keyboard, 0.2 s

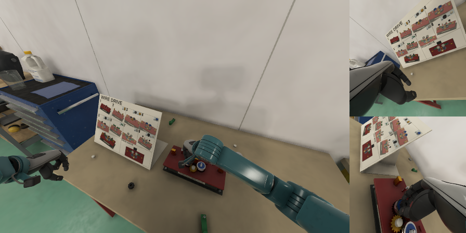R 64 499 333, 0 100 0, -21 0 98, 16, tips 14 30 124, 25 61 125, 6 62 125. L -408 437 234, 0 100 1, 11 1 -99, 9, tips 15 -30 124, 15 -64 125, 6 -43 74. Base. Camera 600, 0 61 79, 100 0 0

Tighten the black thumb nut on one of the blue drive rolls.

R> a1 e11 x15 L> x1
